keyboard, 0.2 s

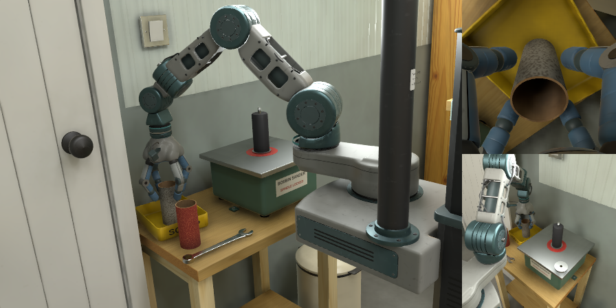R -211 467 1176, 0 100 0, -64 0 77, 67, tips 0 -43 157, 43 0 157, 0 43 158, -42 0 157. Camera 566, -2 30 95, 100 8 0

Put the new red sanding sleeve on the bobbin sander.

> r3 thumb 0 2 0 middle 0 -2 0
